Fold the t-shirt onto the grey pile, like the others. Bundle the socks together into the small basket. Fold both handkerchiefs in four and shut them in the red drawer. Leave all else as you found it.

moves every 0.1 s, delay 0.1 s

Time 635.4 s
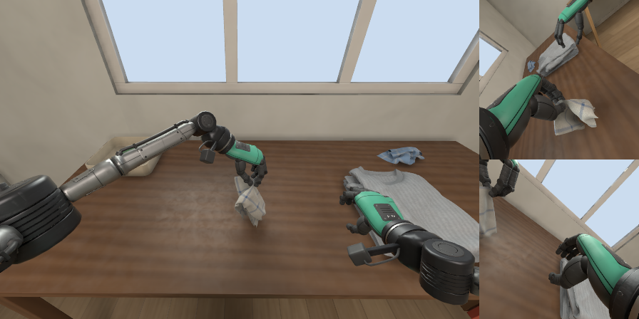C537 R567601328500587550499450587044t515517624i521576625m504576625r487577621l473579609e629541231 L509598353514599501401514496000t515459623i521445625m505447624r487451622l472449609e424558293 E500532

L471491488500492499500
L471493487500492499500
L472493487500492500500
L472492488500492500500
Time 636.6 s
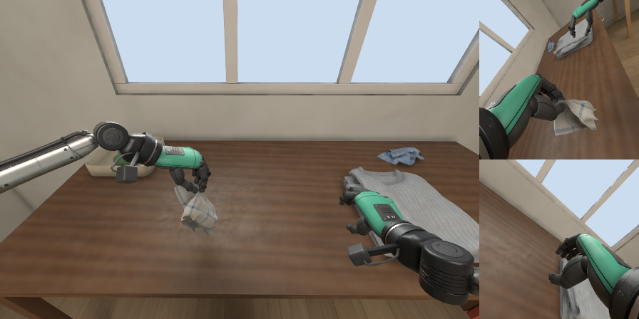C537 R567602328500587550499450587044t515517624i521576625m504576625r487577621l473579609e629541231 L473588337515599507410517461000t515459623i521445625m505447624r487451622l472449609e386552267 E500532

L472492487499492500500
L472492488500493500500
L477494490500494500500
L484496493500495500500
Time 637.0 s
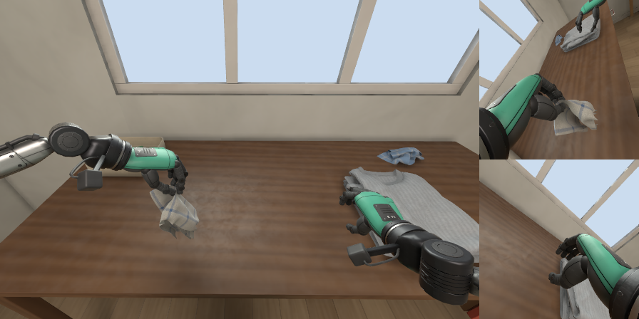C537 R567601328500587550499450587044t515517624i521576625m504576625r487577621l473579609e629541231 L461585332514599509415517451000t515459623i521445625m505447624r487451622l472449609e378547255 E500532

L492498496
hold
hold
hold
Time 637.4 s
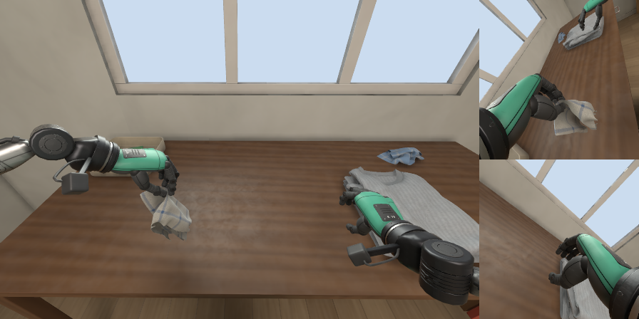C537 R567601328500587550499450587044t515517624i521576625m504576625r487577621l473579609e629541231 L457584330514599510416517448000t515459623i521445625m505447624r487451622l472449609e376545250 E500532

L500499500
hold
hold
B500497498
